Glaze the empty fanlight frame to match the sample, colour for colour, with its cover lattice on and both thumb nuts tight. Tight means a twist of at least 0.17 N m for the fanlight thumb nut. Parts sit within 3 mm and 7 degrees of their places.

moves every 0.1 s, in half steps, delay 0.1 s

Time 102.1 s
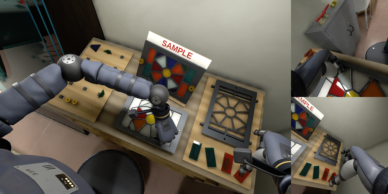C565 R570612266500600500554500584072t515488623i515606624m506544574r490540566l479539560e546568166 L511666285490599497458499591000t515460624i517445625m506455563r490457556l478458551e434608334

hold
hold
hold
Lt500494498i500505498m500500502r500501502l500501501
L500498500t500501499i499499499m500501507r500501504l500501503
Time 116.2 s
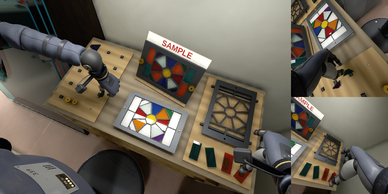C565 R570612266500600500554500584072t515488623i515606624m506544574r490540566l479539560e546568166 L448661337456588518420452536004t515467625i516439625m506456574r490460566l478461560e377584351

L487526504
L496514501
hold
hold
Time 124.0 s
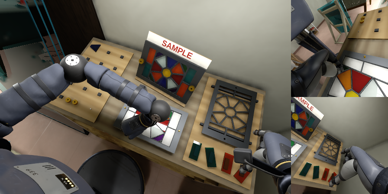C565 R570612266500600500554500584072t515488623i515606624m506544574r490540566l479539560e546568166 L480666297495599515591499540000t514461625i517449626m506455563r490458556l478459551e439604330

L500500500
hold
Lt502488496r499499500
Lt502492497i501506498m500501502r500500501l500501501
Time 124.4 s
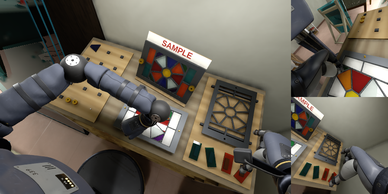C565 R570612266500600500554500584072t515488623i515606624m506544574r490540566l479539560e546568166 L480666297495599515591499540000t514461625i517449626m506455563r490458556l478459551e439604330

Lt501500498i499496500m500500506r500502506l500501503
Lt501505499i499489501m500501510r500502505l501502507
Lt500505499i498487501m500501509r500501508
hold
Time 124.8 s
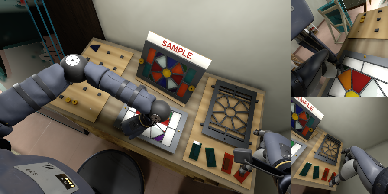C565 R570612266500600500554500584072t515488623i515606624m506544574r490540566l479539560e546568166 L480666297495599515591499540000t515463624i516448626m506456569r490459561l478460555e439604330

Lt500502500i499494499l500500502
Li500498499
Ll500500501
L498496501i500499499
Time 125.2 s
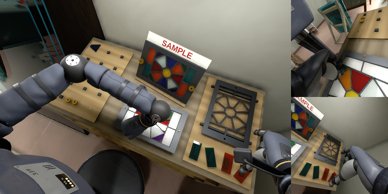C565 R570612266500600500554500584072t515488623i515606624m506544574r490540566l479539560e546568166 L480666297495599515591499540004t515467624i516439625m506457574r490459566l478461559e439604330

L498490501i500499500
L495482506499494496500i500500501
L491476513498484494500
L479478529499466488500i500501500e450468544
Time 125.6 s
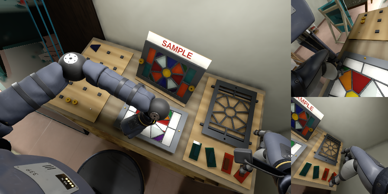C565 R570612266500600500554500584072t515488623i515606624m506544574r490540566l479539560e546568166 L480663298496599514590498543004t515467624i516439626m506457574r490459566l478461559e438603331

L469486544496450480500e420466561
L462492555493438475500e385482571
L459494558488432474500e367514564
L457494560486430475500
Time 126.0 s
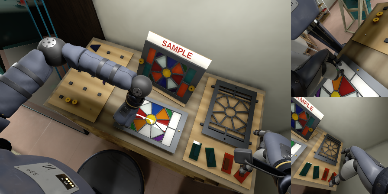C565 R570613266500600500554500584072t515488623i515606624m506544574r490540566l479539560e546568166 L474660307506599511566488574003t515467624i516440625m506457574r490459566l478461559e422598343

L457498560484430475500
L457502558481432478500
L457500558479432479500
L457500560477432478500e360516493
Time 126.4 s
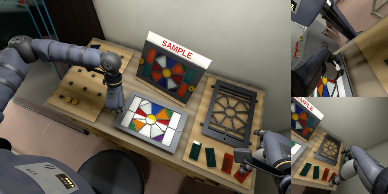C565 R570612266500600500554500584072t515488623i515606624m506544574r490540566l479539560e546568166 L465660320519598505517491598003t515467624i516440625m506457574r490459566l478461559e391603351

L457502560475432478500e365512481
L459502560474432481500
L459500558472434481500
L459500558470434482500
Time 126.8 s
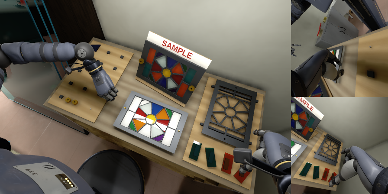C565 R569612266500600500554500584072t515488623i515606624m506544574r490540566l479539560e546568166 L456660333533595501467511594003t515467624i516440625m506457574r490459566l478461559e362607347

L459502560466434483500
L459504560464436483500
L459504560462438484500
L460504557463442486500e446496464
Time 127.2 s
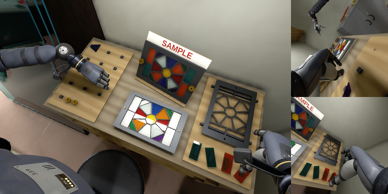C565 R569612266500600500554500584072t515488623i515606624m506544574r490540566l479539560e546568166 L448660346545589496431538561003t515467624i516440625m506457574r490459566l478461559e342609338

L463508552463446488500e455498467
L469510544468454489500e466510470
L475512536472464491500e476518474
L484522523482478495500e489522482
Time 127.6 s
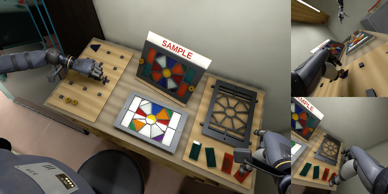C565 R570612266500600500554500584072t515488623i515606624m506544574r490540566l479539560e546568166 L440661356556583492420556520003t515467624i516440625m506457574r490459566l478461559e332609330

L494528508493490498500e497522490
L500518500e501516496
L500506500500498500500
hold
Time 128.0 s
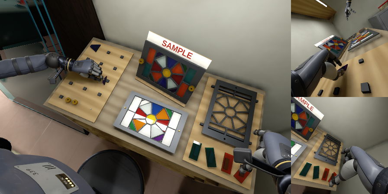C565 R570612266500600500554500584072t515488623i515606624m506544574r490540566l479539560e546568166 L439665358558581492419558510003t515467624i516440625m506457574r490459566l478461559e330614328

hold
L504504499502502501500t500503500i499497500
L506510500505504503500
L508512500503502503500
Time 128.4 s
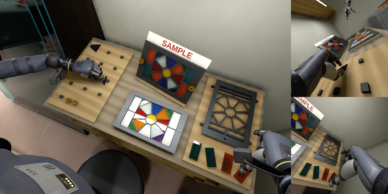C565 R569612266500600500554500584072t515488623i515606624m506544574r490540566l479539560e546568166 L439666358557582492419557511005t515468624i515439625m506457574r490459566l478461559e330614328

L508510498e506516498
Li500499500
Lt500501501
hold
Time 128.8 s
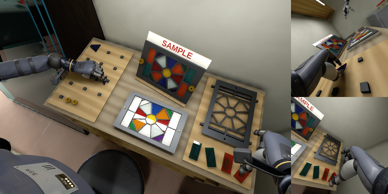C565 R569612266500600500554500584072t515488623i515606624m506544574r490540566l479539560e546568166 L440667358556583493418556512006t514468624i515437625m506457575r490459566l478461559e332616328

Lt501503501
L502504499t501499501i500504500
Lt500497500
Li500505500
Lt500496500i500505500
Li500505500
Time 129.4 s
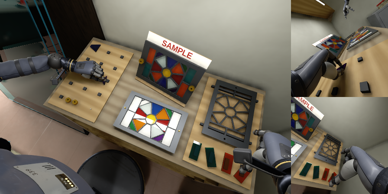C565 R569612266500600500554500584072t515488623i515606624m506544574r490540566l479539560e546568166 L440668358556583493418556512001t515465624i516441625m506457574r490459566l478461559e332616328

Lt501497501i501506500
Lt500496500i501506499
Lt500494500i501506499
Lt500497499
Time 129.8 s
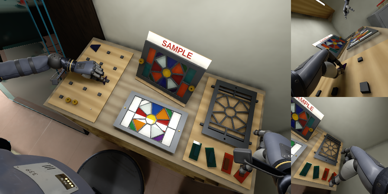C565 R569612266500600500554500584072t515488623i515606624m506544574r490540566l479539560e546568166 L440668358556583493418556512000t515463625i516446626m506457574r490459566l478461559e332616328

Lt501494498i501507498m500500498r500500499l500500499
Lt501491496i502511496m500500497r500500497l501500497
Lt501490496m500500497
Lm500500497r500500497l501499497
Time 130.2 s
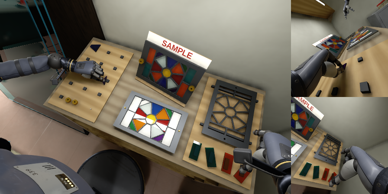C565 R569612266500600500554500584072t515488623i515606624m506544574r490540566l479539560e546568166 L440668358556583493418556512000t515461624i516447626m506457573r490459565l479461558e332616328

Lm500500497r500500497l501500498
Lm500500497l500500498
Lm500500497r500500497l500500498
hold
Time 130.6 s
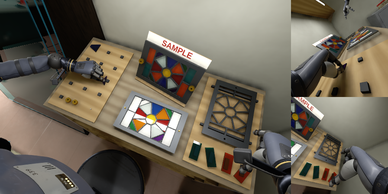C565 R569612266500600500554500584072t515488623i515606624m506544574r490540566l479539560e546568166 L440667358556582493418557512000t515461624i517447626m506457569r490460561l479460555e332616328

L500502500m500500497r500499497l500499498
L500500500
Lm500500497r500499498l500499498e499506496
L498498501
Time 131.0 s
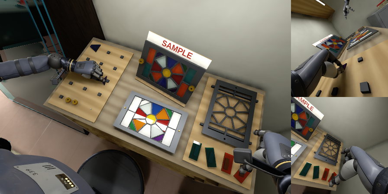C565 R570612266500600500554500584072t515488623i515606624m506544574r490540566l479539560e546568166 L440667358556583493418556512000t515461624i517447626m507457565r490459558l479459552e332616328

hold
L496496501m500499499r499499499l500499499e496506495
L494490500e493506492
L494486500e491500492
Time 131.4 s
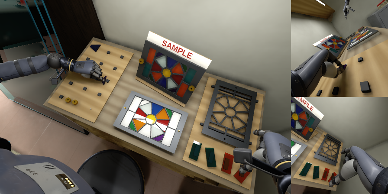C565 R570612266500600500554500584072t515488623i515606624m506544574r490540566l479539560e546568166 L440667358556583493418556512000t514461624i517447626m507456563r490458557l478458551e331617327

L494478500e492496494
L498476501e494498495
L500482500
hold
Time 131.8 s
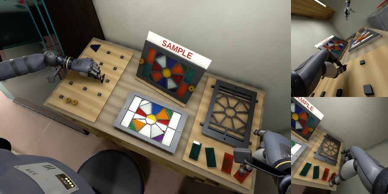C565 R570612266500600500554500584072t515488623i515606624m506544574r490540566l479539560e546568166 L439662358556583493418556512000t514461624i517447626m507456563r490458556l478458551e330617325

hold
hold
L507484496503504503500
L522470489506510507500
L552470472513524517500
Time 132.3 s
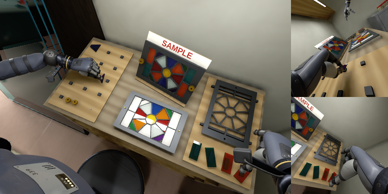C565 R569612266500600500554500584072t515488623i515606624m506544574r490540566l479539560e546568166 L439661358555583493418556513000t514461624i517447626m507456563r490458556l478458551e330616326

L584480453520538527500
L606486442523548535500
L616492439522554539500e652508579
L619496438520556540500m500499500r500499499e679496571
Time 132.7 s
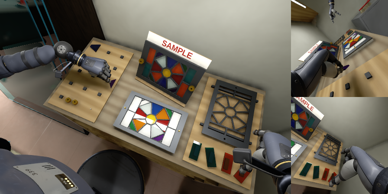C565 R569612266500600500554500584072t515488623i515606624m506544574r490540566l479539560e546568166 L455657349537592492417537541000t514459623i517449625m507456563r490458556l478458551e345619337

L619498436516558539500e698490551
L615500435509556539500e710480526
L609502439504554536500e704474499
L593508448501546531500e678478475
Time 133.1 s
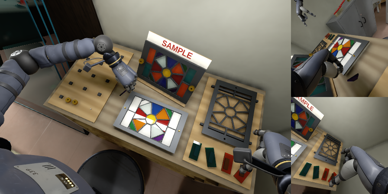C565 R570612266500600500554500584072t515488623i515606624m506544574r490540566l479539560e546568166 L479657336505600493435508576000t514459623i517449625m506455563r490457556l478458551e387617348

L571516457498536523500t501495499i500505498m500500499e641486463
L538524474500520513500t501498500i500503499m500501501r500500501l501501501
L512530492499508504500t501498499i500502499m500501503r500501503l501501502
L500522500i501503499m500501504r500501503l501501503
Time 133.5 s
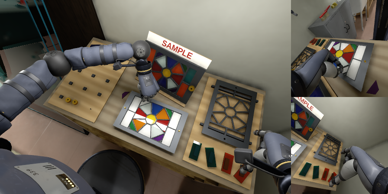C565 R570613266500600500554500584072t515488623i515606624m506544574r490540566l479539560e546568166 L494660327485599494457499591000t514460624i517449625m507455563r490457556l478458551e417614342

Lr500501503
Lm500500502l500501502
hold
L500496500502498499500i500503499m500500501r500500501
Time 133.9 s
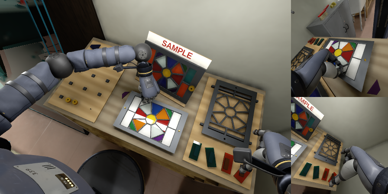C565 R570612266500600500554500584072t515488623i515606624m506544574r490540566l479539560e546568166 L494663327484599494458499591000t514460623i517449625m506456567r490458560l479460554e418615342

L496486501502492499500t501500500i500499500m500500502r500500502l501500502
L493476504502480499500t501506500i499493500m500501505l501501502
L490478507506460500500t501509500i499489500m500500506r500500502l501502503
L484486509511442501500i498490500m500500505r500500502l500501503
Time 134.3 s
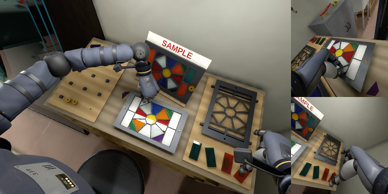C565 R570612266500600500554500584072t515488623i515606624m506544574r490540566l479539560e546568166 L494660327485599494452498588000t515461624i517447625m506456570r490459562l479460556e415614343

L479492508513428500500t500505501r500500502l500500502e419488528
L480496510513422500500r500500502e419482523
L480496510510422499500l500499501e428484517
L480498510510420499500r500501501e439484512
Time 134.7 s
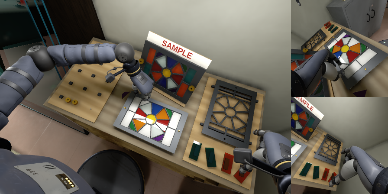C565 R569612266500600500554500584072t515488623i515606624m506544574r490540566l479539560e546569166 L490658330486599496416491553008t515470624i515437625m507456575r490459564l479461558e399612348

L480498510510420499500r500501501l500500501e450486508
L480498510508420500500t500499500r500501501e466488506
L480500510508420500500
L480500510508420500500
